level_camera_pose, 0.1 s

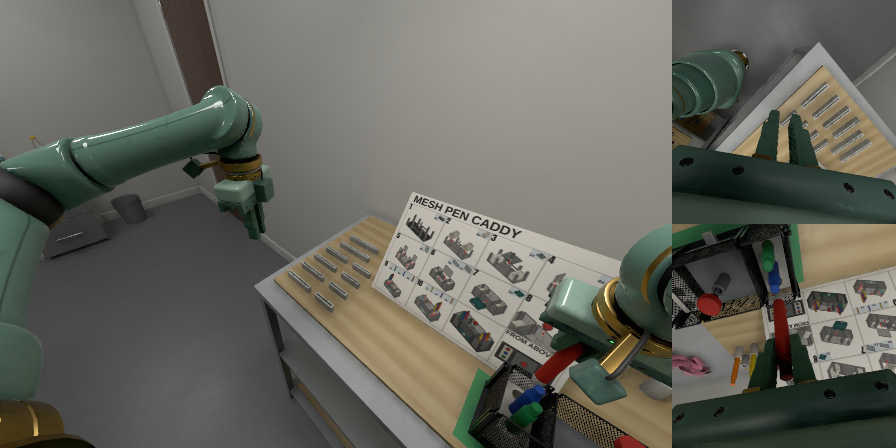R 324 312 159, 26 93 26, -71 1 70, 16. L -163 269 376, 0 100 0, 22 0 98, 13. Base. Camera 548, 0 56 83, 100 0 0
R581578290526593526429501570016 L459567344500600500522500598013 B500500500

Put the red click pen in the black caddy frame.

R581578290526593526428500570000
